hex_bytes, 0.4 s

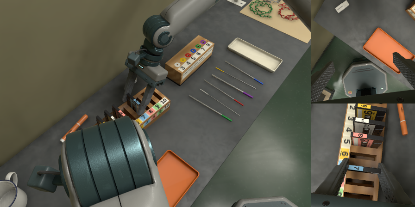R -63 669 466, -30 91 -29, -70 0 72, 63. L -38 472 84, 0 100 0, -7 0 100, 128. Camera 754, 1 82 57, 100 -1 0

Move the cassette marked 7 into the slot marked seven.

8018008057F87FF7FC500800800800800800800000
